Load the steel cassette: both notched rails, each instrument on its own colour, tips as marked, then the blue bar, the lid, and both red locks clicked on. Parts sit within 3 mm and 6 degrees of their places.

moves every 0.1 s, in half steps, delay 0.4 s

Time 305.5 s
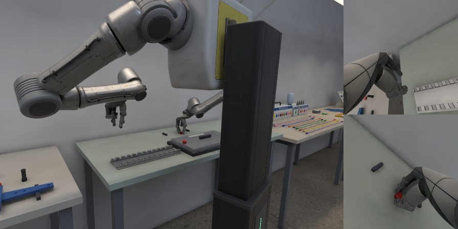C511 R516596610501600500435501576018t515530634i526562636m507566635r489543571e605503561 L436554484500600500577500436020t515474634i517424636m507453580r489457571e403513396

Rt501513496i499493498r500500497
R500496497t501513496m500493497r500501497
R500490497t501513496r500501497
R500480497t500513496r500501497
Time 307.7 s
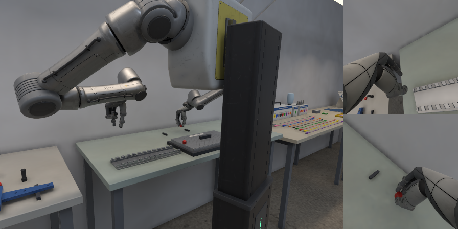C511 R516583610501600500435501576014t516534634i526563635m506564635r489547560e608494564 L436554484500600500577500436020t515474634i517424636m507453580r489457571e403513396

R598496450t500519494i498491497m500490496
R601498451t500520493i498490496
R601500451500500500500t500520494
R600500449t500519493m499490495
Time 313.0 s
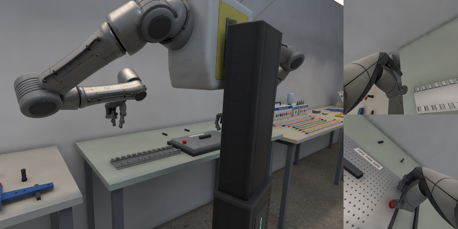C511 R582583583500600500436500576030t515527634i525573635m507573635r489544571e650474526 L436554484500600500577500436020t515474634i517424636m507453580r489457571e403513396

Rt500503501
R503520498t500503501
R503508498
R505498493t500503501
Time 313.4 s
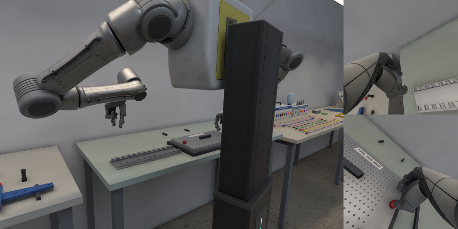C511 R582584583501600499435501576030t515527634i525573635m507573635r489544571e649474528 L436554483500600500577500436020t515474634i517424636m507453580r489457571e403513396

R510492487
R515492478
R519498470t500499500
R516510472
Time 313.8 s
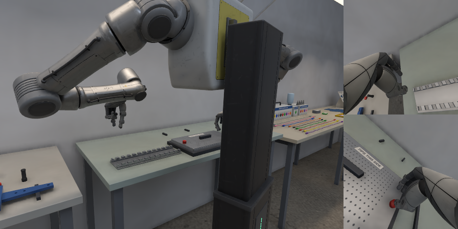C511 R582584583502600498435503576029t515528634i525573635m507573635r489544571e649473529 L436554483500600500577500436020t515474634i517424636m507453580r489457571e403513396

R508522484
R502522496
R500512500
hold
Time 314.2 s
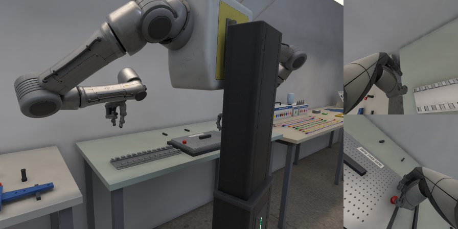C511 R585583580501600500436501576026t515530635i525573635m507573635r489544571e652474522 L436554484500600500577500436020t515474634i517424636m507453580r489457571e403513396

hold
Rt501504500i500498501m500497501
Rt501506500i500496501m500496501
Ri500495500m500495500
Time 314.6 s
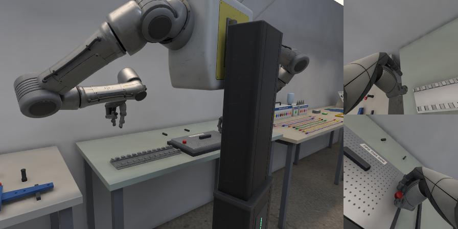C511 R586587578500600500435500576027t515529635i525573635m507573635r489544571e652478520 L436554484500600500577500436020t515474634i517424636m507453580r489457571e403513396

Rt501505500i500493500m500494500
Rt500500499i500493500m500494500
Ri500494500m500499500
Rt501505499i500498499m500498499
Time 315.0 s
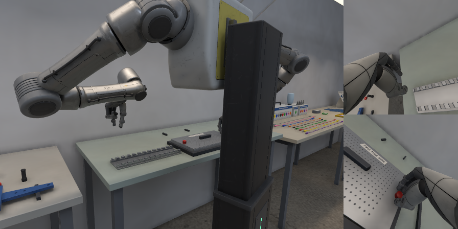C511 R586587578500600500436500576022t516533635i526571636m507570636r489544571e652478519 L436554484500600500577500436020t515474634i517424636m507453580r489457571e403513396

Rt501509498i499498498m500497498r500500498
Rt501508499r500500497
R500494497r500500497
R500492497r500500497
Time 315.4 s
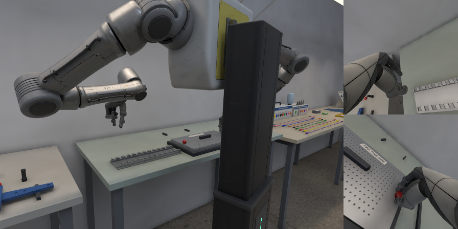C511 R586587578500600500435500576017t516532634i526564636m507566636r489544571e652478519 L436554484500600500577500436020t515474634i517424636m507453580r489457571e403513396

R499490498r500501497
R499490498
hold
Rr500500499
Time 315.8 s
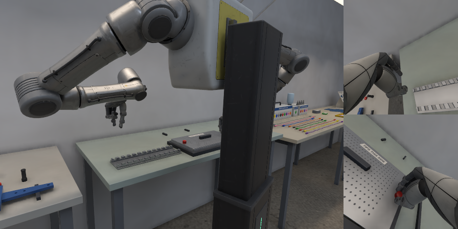C511 R586587578501600500436500576016t516534635i526566635m507567636r489544568e652478519 L436554484500600500577500436020t515474634i517424636m507453580r489457571e403513396

R500494497
hold
Rt500504499i500498500m500498499
Rt500499500i500499500m500499500
Ri500501500m500501500
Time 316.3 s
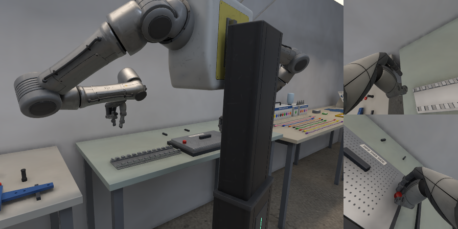C511 R586586578500600500436500576016t516534635i525565635m507566636r489545565e653477520 L436554484500600500577500436020t515474634i517424636m507453580r489457571e403513396

hold
Rt500499500i500502500m500502500
Ri500502500m500502500
Rt499495500i500505500m500505500r500500501
Ri500505500r500499503
Rt500497499r500499505
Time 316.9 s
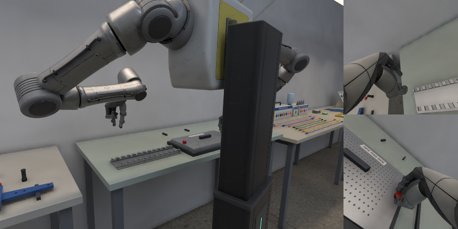C511 R586586578500600500436500576019t515532635i526567636m507568636r489545565e653477520 L436554484500600500577500436020t515474634i517424636m507453580r489457571e403513396

Rt500500499
Rr500500503
hold
R500490497
R500476497
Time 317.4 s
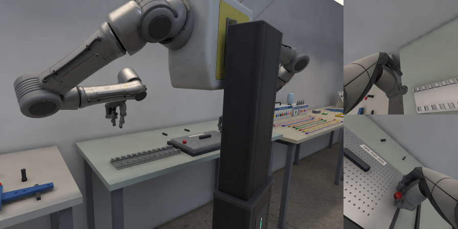C511 R586586578500600500436500576028t515528635i526572636m507573636r489544568e653477520 L436554484500600500577500436020t515474634i517424636m507453580r489457571e403513396

R503450500t500498500i500502500m500502499
R507420505
R509418508t500497500i500503500m500503500
R509438508t499495500i500506500m500505500
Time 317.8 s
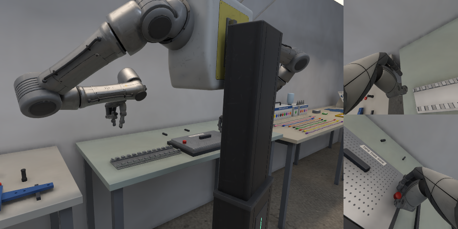C511 R586585578500600500436500576028t515529634i526572636m507573636r489544571e653476520 L436554484500600500577500436020t515474634i517424636m507453580r489457571e403513396

R507456512501502502500i500505500e508480484
R509466511e517516456
R512468509e519532444
R511470501e516530449
